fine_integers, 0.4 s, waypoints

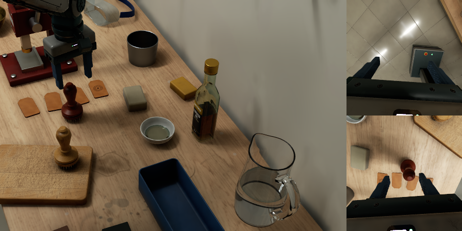R 542 -554 124, -1 -2 -100, -83 56 0, 66. L 450 378 193, 0 0 -100, 0 -100 0, 110. Camera -313 -1050 903, 71 20 -68, 32 -95 5
54185,-55417,12399,14701,-27492,241,6626,44995,37759,19349,-31401,1,28,11000

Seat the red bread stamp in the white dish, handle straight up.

53439,-54364,7366,14701,-27482,199,6626,45078,37752,19317,-31405,-4,20,11000
